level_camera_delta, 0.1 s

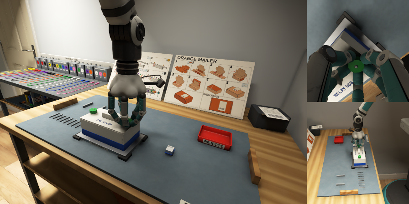R -66 234 404, 0 100 -1, -61 0 -79, 19, tips 0 -19 146, 16 -2 147, 8 13 146, -10 14 146, -19 -5 146. Base. Camera 338, 2 38 92, 100 -5 0

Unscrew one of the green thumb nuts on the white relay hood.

R501497502501509500501t500499500i500499500m500501500r499500500l499500500 B500500500
